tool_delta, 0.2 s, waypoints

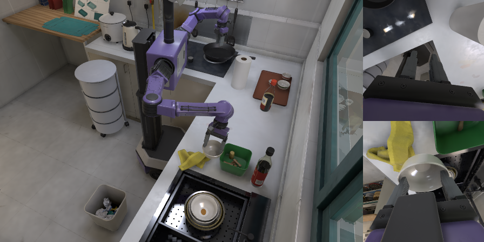R 174 950 775, -18 93 -32, 88 0 -48, 74. L 284 819 1623, 0 100 -1, 51 -1 -86, 30. Base. Camera 1899, 1 70 71, 100 -2 0

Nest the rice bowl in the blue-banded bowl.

R447533524493499486509 L500500500 B500500500
